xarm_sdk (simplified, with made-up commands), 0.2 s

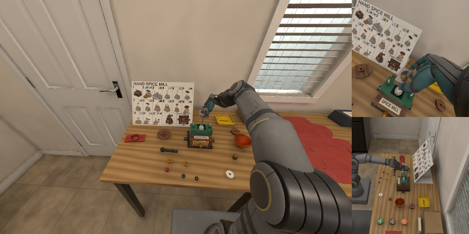R 516 49 217, -1 40 -91, 100 1 0, 26, tips 13 12 105, 13 63 105, 6 38 53. Base. Camera 25 164 571, 78 5 -63, 6 -100 0
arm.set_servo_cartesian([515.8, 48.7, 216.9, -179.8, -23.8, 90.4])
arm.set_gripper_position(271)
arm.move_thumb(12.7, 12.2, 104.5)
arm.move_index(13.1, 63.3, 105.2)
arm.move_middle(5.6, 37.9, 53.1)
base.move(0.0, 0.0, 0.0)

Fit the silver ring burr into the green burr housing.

arm.set_servo_cartesian([515.5, 48.3, 163.7, -179.8, -23.7, 90.3])
arm.set_gripper_position(108)
arm.move_thumb(13.6, 27.1, 102.3)
arm.move_index(14.4, 49.8, 102.3)
arm.move_middle(5.6, 37.9, 53.0)
base.move(0.0, -0.2, 0.0)
